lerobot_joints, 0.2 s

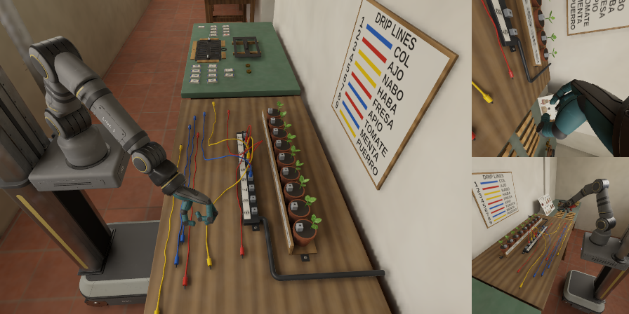R joints 40 23 1 107 -16 -3 -36, 476 -351 1010, 3 -61 -79, 100 1 3, 12, tips 15 22 90, 14 57 91, 5 37 63. Torso joints 593. Base. Camera 547 -718 1613, 4 71 -70, 100 -6 0
{"j1.pos": 39.7, "j2.pos": 23.4, "j3.pos": 0.8, "j4.pos": 107.4, "j5.pos": -16.1, "j6.pos": -3.1, "j7.pos": -36.0, "grip.pos": 15, "thumb_x.pos": 14.6, "thumb_y.pos": 21.7, "thumb_z.pos": 90.3, "index_x.pos": 14.4, "index_y.pos": 56.7, "index_z.pos": 91.2, "middle_x.pos": 5.5, "middle_y.pos": 36.8, "middle_z.pos": 62.5, "t1.pos": 592.5, "forward.pos": 0.0, "left.pos": 0.0, "turn_left.pos": 0.0}

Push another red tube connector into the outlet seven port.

{"j1.pos": 37.1, "j2.pos": 21.5, "j3.pos": -9.3, "j4.pos": 109.7, "j5.pos": -7.3, "j6.pos": -6.8, "j7.pos": -54.4, "grip.pos": 16, "thumb_x.pos": 14.1, "thumb_y.pos": 21.2, "thumb_z.pos": 90.4, "index_x.pos": 14.3, "index_y.pos": 56.6, "index_z.pos": 91.2, "middle_x.pos": 5.5, "middle_y.pos": 36.8, "middle_z.pos": 62.7, "t1.pos": 593.7, "forward.pos": 0.0, "left.pos": -0.2, "turn_left.pos": 0.0}
